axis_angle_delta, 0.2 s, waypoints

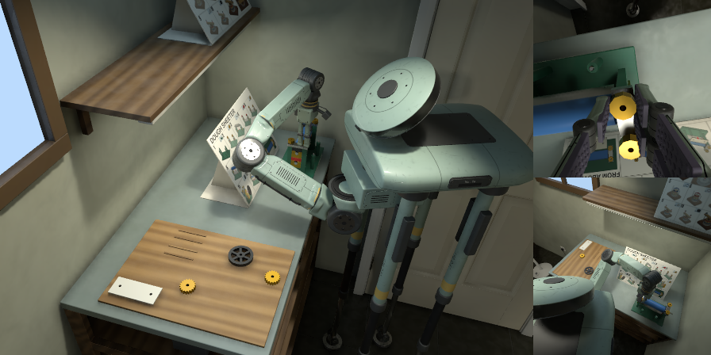R 285 -362 173, 0 0 -100, 57 82 0, 24. Base. Camera 653 1026 1082, -13 -78 -61, -99 14 3

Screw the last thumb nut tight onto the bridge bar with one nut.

position: 0.0 0.0 0.0; rotation: 0.00 0.00 -1.00 27.6; gripper: 1.9
base: 0.0 0.0 0.0
